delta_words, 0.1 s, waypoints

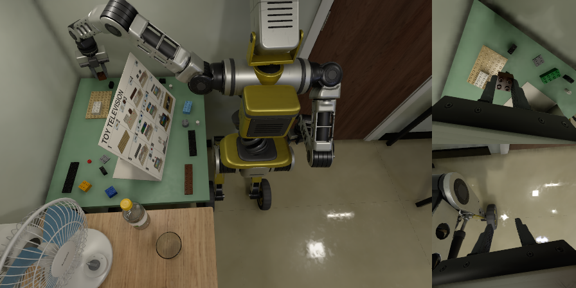R 472 1156 700, 0 100 0, 97 0 24, 48. L -465 781 799, 0 100 0, 93 0 37, 30. Base. Camera 1677, 3 86 51, 100 -4 0

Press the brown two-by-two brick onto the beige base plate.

R up 1 tipaway 0 L left 35 down 39 near 9 cw 14 close 10
